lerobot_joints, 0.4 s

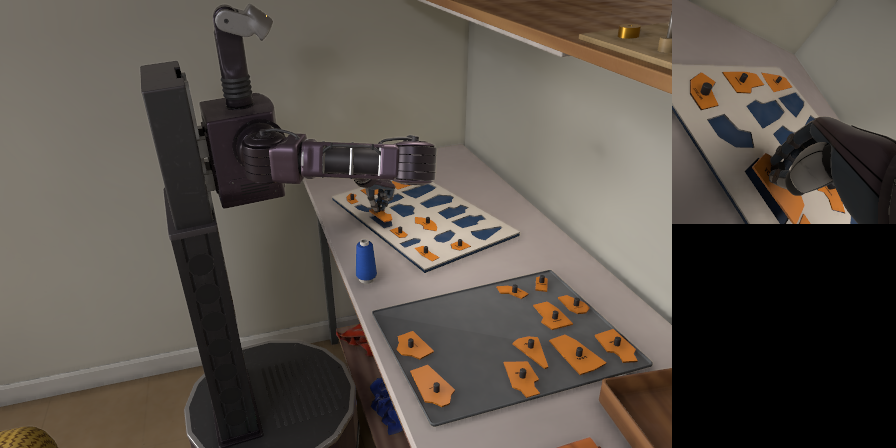R joints 89 30 -113 136 33 -73 93, 379 7 46, 1 0 -100, 89 46 0, 3, tips 13 31 104, 20 47 106, 5 46 105, -9 36 47, -18 35 43. Torso joints 570. Base. Camera -91 -1298 782, 22 84 -49, 95 -30 -8
{"j1.pos": 88.5, "j2.pos": 29.8, "j3.pos": -113.1, "j4.pos": 135.6, "j5.pos": 32.7, "j6.pos": -72.7, "j7.pos": 92.6, "grip.pos": 4, "thumb_x.pos": 12.6, "thumb_y.pos": 30.7, "thumb_z.pos": 104.4, "index_x.pos": 20.3, "index_y.pos": 46.6, "index_z.pos": 105.6, "middle_x.pos": 5.3, "middle_y.pos": 46.4, "middle_z.pos": 105.2, "ring_x.pos": -8.6, "ring_y.pos": 35.8, "ring_z.pos": 46.7, "little_x.pos": -18.5, "little_y.pos": 34.9, "little_z.pos": 42.9, "t1.pos": 569.8, "forward.pos": 0.0, "left.pos": 0.0, "turn_left.pos": 0.0}

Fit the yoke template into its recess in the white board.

{"j1.pos": 86.5, "j2.pos": 29.4, "j3.pos": -113.7, "j4.pos": 134.7, "j5.pos": 31.0, "j6.pos": -73.5, "j7.pos": 93.6, "grip.pos": 0, "thumb_x.pos": 14.3, "thumb_y.pos": 39.9, "thumb_z.pos": 101.3, "index_x.pos": 18.8, "index_y.pos": 41.0, "index_z.pos": 103.5, "middle_x.pos": 5.1, "middle_y.pos": 41.7, "middle_z.pos": 103.1, "ring_x.pos": -8.9, "ring_y.pos": 35.1, "ring_z.pos": 47.3, "little_x.pos": -18.1, "little_y.pos": 35.0, "little_z.pos": 43.0, "t1.pos": 569.9, "forward.pos": 0.0, "left.pos": 0.0, "turn_left.pos": 0.0}
